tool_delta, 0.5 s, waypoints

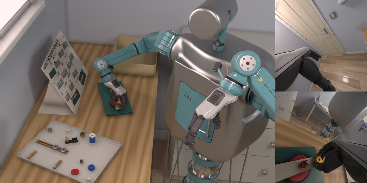R -40 1135 1597, 0 100 0, 81 0 -58, 18, tips 15 31 124, 24 64 125, 7 63 125. L 215 684 839, 0 100 0, 76 0 65, 96, tips 15 12 123, 21 -106 124, 4 -106 125. Base. Camera 1188, 3 55 83, 100 -5 0

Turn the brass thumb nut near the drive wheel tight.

R501501499500499637485t502511497i499494499m499493498 L500500500 B500500500
